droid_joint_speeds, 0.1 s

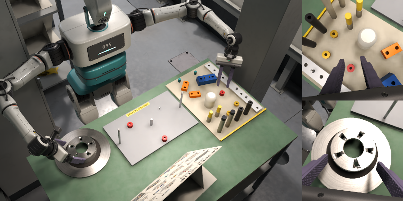R joints 110 67 -121 79 -50 84 -101, 443 -369 77, -13 48 -87, 97 26 0, 124. L joints 118 69 -122 71 -64 73 -48, 530 482 115, 24 -25 -94, -71 -71 0, 40. Torso joints 373. Base. Camera 1218 -507 1414, -49 37 -79, 56 83 3

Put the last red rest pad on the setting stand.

[0.00, 0.00, 0.00, 0.00, 0.00, 0.00, 0.00, 0.03, -0.40, 0.02, 0.01, -0.17, 0.10, -0.30, -0.29, 0.69, 0.000, 0.000, 0.000, 0.00]
